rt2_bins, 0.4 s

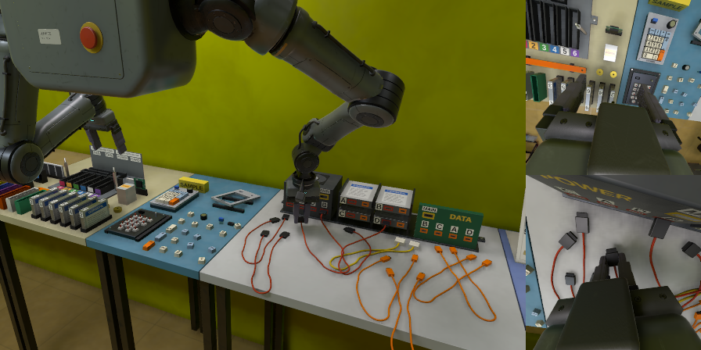R 436 -259 38, 13 5 -99, 40 -92 0, 20. L 305 350 223, 26 0 -97, 0 -100 0, 94. Base. Camera -579 -568 593, 85 37 -36, 40 -92 1

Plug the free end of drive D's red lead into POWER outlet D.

0 141 124 145 128 127 86 255 128 128 128 128 128 128 0 128 128 128
